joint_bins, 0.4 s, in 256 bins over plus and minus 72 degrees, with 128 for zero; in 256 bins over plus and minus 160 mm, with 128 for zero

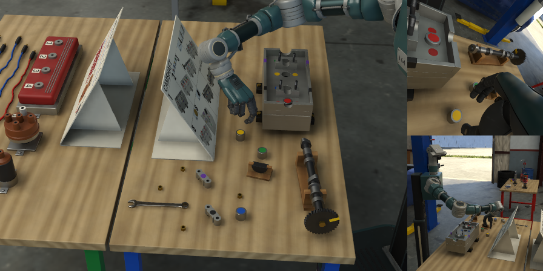R joints 62 46 -68 75 108 -91 -98, 513 -199 98, 0 0 -100, -55 84 -1, 46, tips 15 16 124, 24 77 125, 6 77 125, -10 41 66, -21 40 59. Torso joints 753. Base. Camera 1044 1259 1308, -21 -74 -64, -96 27 0

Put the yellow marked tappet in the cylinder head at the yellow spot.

127 128 128 128 128 129 127 122 128 128 128 128 128 128 128 128 128 128 128 128 128 128 128 128 128 128 128
